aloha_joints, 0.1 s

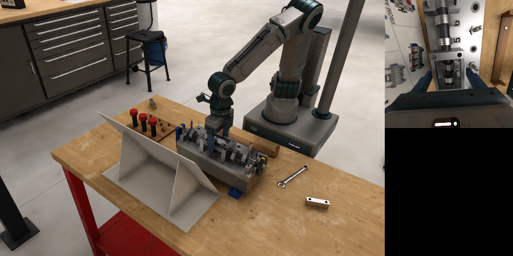R joints -30 23 -44 111 20 54 -114, 508 -40 150, 0 0 -100, -100 -3 0, 84. Torso joints 502. Base. Camera 1190 402 783, -63 -52 -58, -64 77 0
[-0.527, 0.403, -0.760, 1.930, 0.344, 0.945, -1.998, 0.77, 0.502, 0.000, 0.000, 0.000]

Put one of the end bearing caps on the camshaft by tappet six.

[-0.546, 0.350, -0.806, 1.888, 0.297, 1.030, -1.942, 0.77, 0.502, 0.000, 0.000, 0.000]
